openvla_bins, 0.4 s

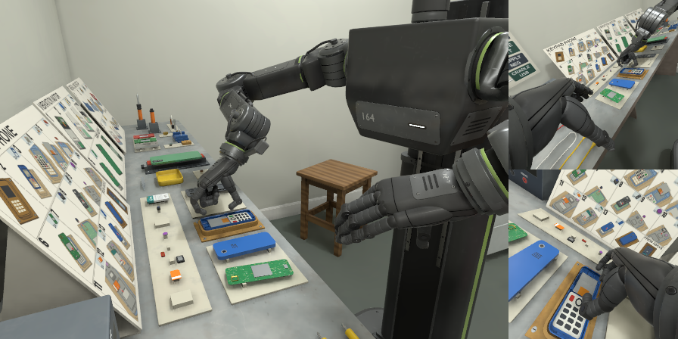R -76 92 703, 11 99 13, -93 15 -33, 31, tips 13 10 91, 13 69 92, 5 37 62, -8 34 56, -18 33 50. L 158 77 413, -10 72 68, 97 21 -8, 81, tips 13 10 103, 18 -89 104, 3 -90 105, -11 -90 102, -24 -88 86. Base. Camera 353, -3 -94 -34

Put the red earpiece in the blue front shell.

122 122 119 129 107 124 71 129 134 128 129 122 128 128 128 128 128 128 128 128 128 128 128 128 128 128 128 128 255 128 128 128 128 128 128 128 128 128 128 128 128 128 128 128 128 128 128
